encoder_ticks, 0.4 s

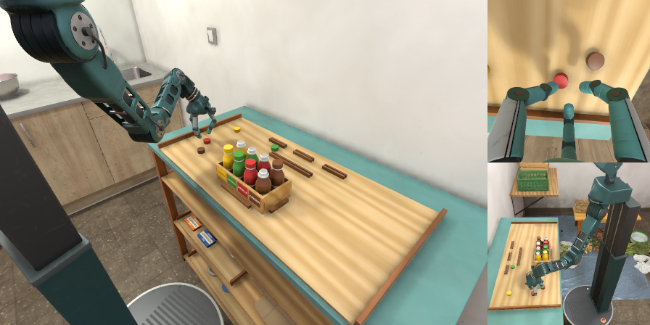R joints -25 26 87 -35 -92 -125, 530 141 67, -1 0 -100, -79 62 1, 40, tips 0 -28 153, 25 14 152, -24 14 153. Torso joints 784. Base. Camera -151 -586 577, 66 49 -57, 58 -82 -4
1765,2348,3034,1654,999,624,40,0,-28,153,25,14,152,-24,14,153,784,0,0,2048

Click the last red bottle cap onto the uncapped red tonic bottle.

1779,2379,2923,1631,1030,721,40,0,-28,152,25,14,152,-25,14,153,784,0,0,2048
